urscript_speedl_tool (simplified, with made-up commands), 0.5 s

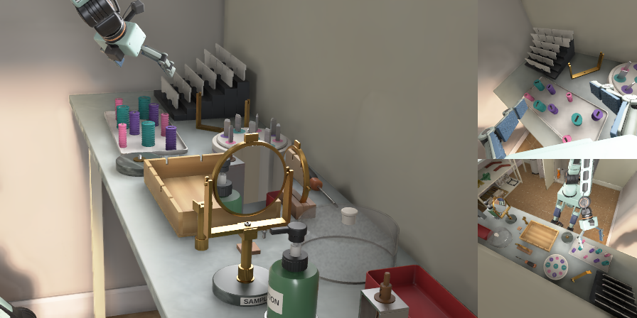R -215 486 1941, 32 64 69, 89 4 -45, 138. Base. Camera 678, 1 35 94, 100 -3 0

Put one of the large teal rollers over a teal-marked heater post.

speedl(in_tool([-0.001, -0.013, 0.000, 0.02, 0.00, -0.11]), a=5)
rq_move(0)
set_base([0.000, 0.000, 0.000])
